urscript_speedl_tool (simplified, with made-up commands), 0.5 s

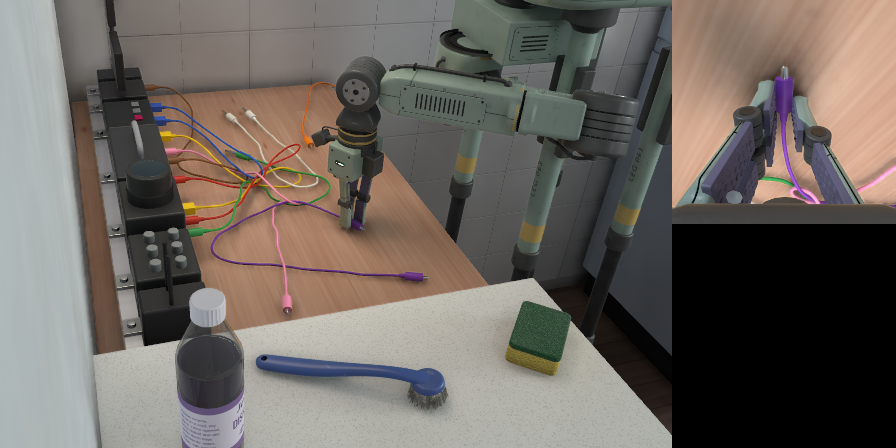R 71 693 1053, 0 100 0, -61 0 -79, 12. Base. Camera 714, 4 56 83, 100 -7 0

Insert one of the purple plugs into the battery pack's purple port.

speedl(in_tool([-0.011, 0.006, -0.049, 0.00, 0.01, 0.08]), a=5)
rq_move(255)
set_base([0.000, 0.000, 0.000])
